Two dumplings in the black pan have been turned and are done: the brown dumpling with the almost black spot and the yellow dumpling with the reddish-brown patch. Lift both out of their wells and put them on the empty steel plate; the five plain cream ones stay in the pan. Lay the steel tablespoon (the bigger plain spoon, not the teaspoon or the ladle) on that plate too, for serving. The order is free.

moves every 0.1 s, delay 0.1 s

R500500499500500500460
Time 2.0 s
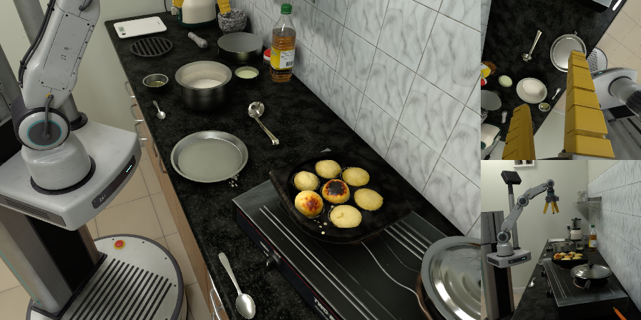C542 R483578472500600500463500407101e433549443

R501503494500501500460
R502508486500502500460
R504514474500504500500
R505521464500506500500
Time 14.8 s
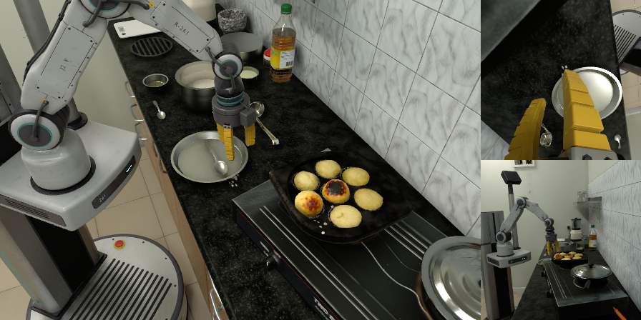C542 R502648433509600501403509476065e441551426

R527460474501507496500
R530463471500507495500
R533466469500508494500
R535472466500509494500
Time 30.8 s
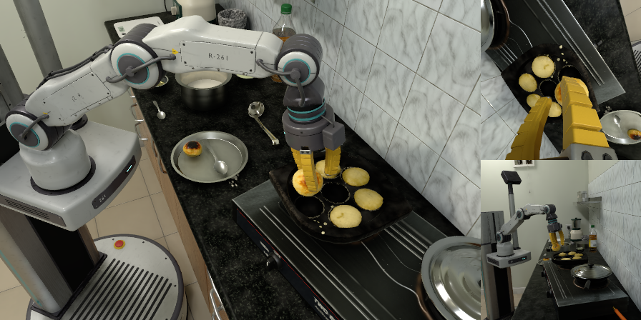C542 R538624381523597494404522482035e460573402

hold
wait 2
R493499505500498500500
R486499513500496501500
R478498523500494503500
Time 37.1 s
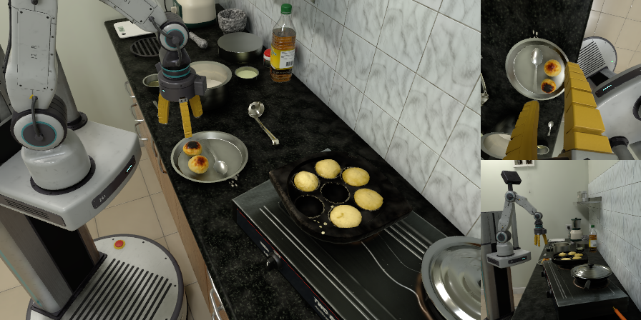C542 R466642444500600500434500425078e416539428

hold
hold
hold
hold
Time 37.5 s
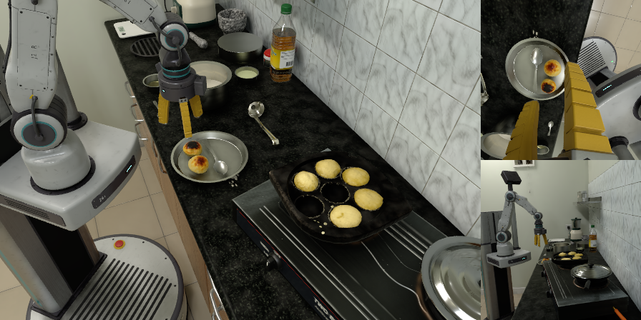C542 R466642444500600500434500425078e416539428

done
